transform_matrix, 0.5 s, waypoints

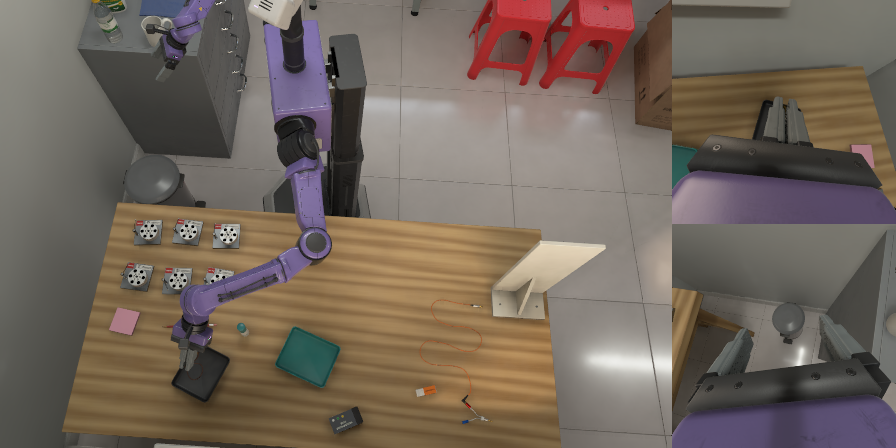R 506 -226 1035, 65 10 -75, 15 -99 0, 94. L 442 787 1032, 34 62 -71, 88 -47 1, 7. Base. Camera 95 1042 2513, -7 -38 -92, -99 14 2
right matrix: 0.746 0.147 0.650 0.506 0.112 -0.989 0.096 -0.226 0.657 0.002 -0.754 1.035; gripper: 0.094
left matrix: 0.328 0.883 0.336 0.442 0.626 -0.469 0.623 0.787 0.707 0.005 -0.707 1.032; gripper: 0.007
base: 0.000 0.000 0.000

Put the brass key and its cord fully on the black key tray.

right matrix: 0.745 0.147 0.650 0.506 0.112 -0.989 0.095 -0.226 0.657 0.002 -0.754 1.035
left matrix: 0.330 0.883 0.334 0.430 0.627 -0.469 0.622 0.831 0.706 0.004 -0.709 0.965; gripper: 0.004
